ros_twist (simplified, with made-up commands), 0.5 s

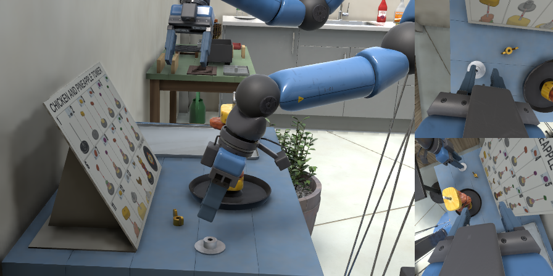R 652 16 290, 17 51 -84, 95 -32 0, 69. L 638 328 70, 33 -9 -94, -26 -97 0, 36. Base. Camera 778 1197 474, -14 -94 -30, -99 14 3

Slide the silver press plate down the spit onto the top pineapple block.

right_twist: {linear: {x: 0.000, y: 0.000, z: 0.000}, angular: {x: 0.00, y: 0.00, z: 0.00}}
right_gripper: {position: 0.069}
left_twist: {linear: {x: -0.002, y: 0.039, z: -0.066}, angular: {x: -0.01, y: -0.01, z: 0.00}}
left_gripper: {position: 0.036}
cmd_vel: {linear: {x: 0.000, y: 0.000}, angular: {z: 0.000}}
